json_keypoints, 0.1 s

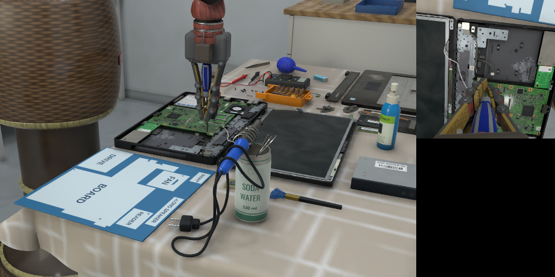R 441 -349 63, -1 0 -100, -96 27 1, 11. Base. Camera 417 -1443 457, 2 92 -39, 100 -2 1
{"arm": {"points": [441.4, -349.4, 183.0, 455.3, -353.2, 62.9, 425.9, -344.9, 63.1]}, "base": [0.0, 0.0, 0.000]}

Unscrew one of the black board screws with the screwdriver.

{"arm": {"points": [440.2, -348.5, 183.2, 448.6, -353.1, 63.1, 430.1, -342.6, 63.3]}, "base": [0.0, -0.1, 0.000]}
